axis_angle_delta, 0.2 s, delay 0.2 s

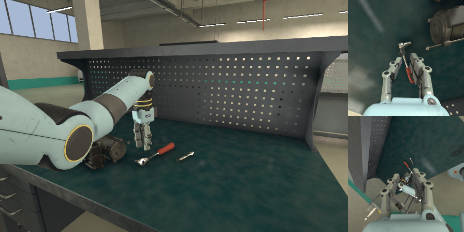R 688 -26 510, 31 40 -86, -67 -55 -49, 34. L 634 386 68, 5 3 -100, 46 88 5, 22. Head 26 16. Camera 160 41 338, 87 42 -27, 44 -90 0

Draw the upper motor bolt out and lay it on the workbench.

right position: 0.0 0.0 0.0
left position: -0.5 1.1 2.1; rotation: 0.17 -0.18 -0.97 16.4
